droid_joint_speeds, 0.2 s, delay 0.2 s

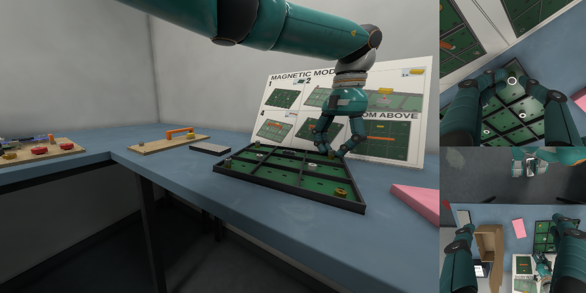R joints 144 77 -63 129 137 -101 2, 290 -150 1085, 0 0 -100, 0 100 0, 126, tips 0 -75 146, 12 74 147, -12 74 147. L joints 120 23 -85 43 -81 86 -83, 640 -2 833, 0 1 -100, -62 -78 -1, 20, tips 0 19 146, 12 -18 147, -12 -18 147. Torso joints 372. Base. Head 33 16. Camera 172 50 942, 81 52 -27, 54 -84 0

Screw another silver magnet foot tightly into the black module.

[0.00, 0.01, 0.00, 0.00, 0.00, 0.00, 0.00, 0.00, 0.000, 0.000, 0.000, 0.000, 0.000, 0.000, 0.000, 0.000, 0.000, 0.02, -0.06, -0.06, -0.13, 0.05, 0.01, 2.09, 0.84, 0.000, 0.000, 0.000, 0.000, 0.000, 0.000, 0.000, 0.000, 0.000, 0.000, 0.000, 0.000, 0.00, 0.00, 0.00]
